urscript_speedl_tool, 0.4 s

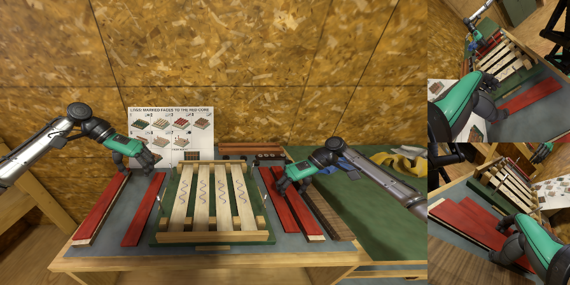R 299 448 372, 0 100 0, -100 0 -2, 52, tips 15 13 124, 24 80 125, 6 81 125, -10 40 66, -21 39 60. L -258 331 355, 1 100 0, -100 1 -1, 55, tips 15 -12 125, 21 -82 126, 4 -82 125, -13 -82 122, -28 -85 109. Base. Head 0 26. Camera 871, 0 52 85, 100 0 0

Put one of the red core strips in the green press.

speedl(in_tool([-0.001, 0.000, 0.001, 0.00, 0.00, 0.02]), a=5) # right
rq_move(116) # right
set_thumb([0.000, 0.000, 0.000]) # right
set_index([0.000, 0.000, 0.000]) # right
set_middle([0.000, 0.000, 0.000]) # right
set_ring([0.000, 0.000, 0.000]) # right
set_little([0.000, 0.000, 0.000]) # right
speedl(in_tool([0.007, 0.096, -0.005, -0.01, -0.01, -0.02]), a=5) # left
rq_move(108) # left
set_thumb([0.000, 0.000, 0.000]) # left
set_index([0.000, 0.000, 0.000]) # left
set_middle([0.000, 0.000, 0.000]) # left
set_ring([0.000, 0.000, 0.000]) # left
set_little([0.000, 0.000, 0.000]) # left
set_base([0.000, 0.000, 0.000])
set_head([0.00, 0.00])
